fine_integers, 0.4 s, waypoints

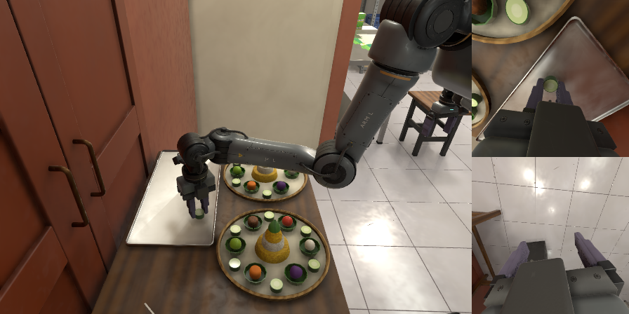R 418 -349 851, 0 0 -100, 0 -100 0, 94. L 202 657 837, 0 0 -100, -27 96 0, 28. Base. Camera -469 709 1462, 81 -20 -55, -24 -97 0
41837,-34862,85116,31414,-1,4,9400,20191,65694,83671,-4226,31080,67,2848,0,0,0

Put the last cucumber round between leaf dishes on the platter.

41813,-34843,85104,31415,0,1,9400,23307,52650,87214,-4236,31113,3,2648,1,-4,-2
